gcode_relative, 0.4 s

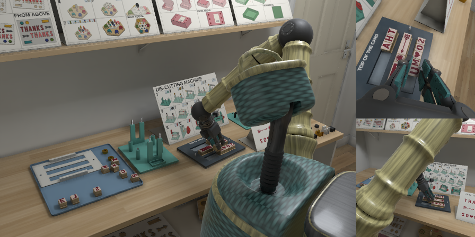R 546 -526 84, -8 -53 -85, -99 15 -1, 26. Camera -225 672 914, 58 -68 -45, -75 -66 3

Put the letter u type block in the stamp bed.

G91 G1 X-2.3 Y2.4 Z-19.1 A-1.0 B-6.8 C0.0 S0.0
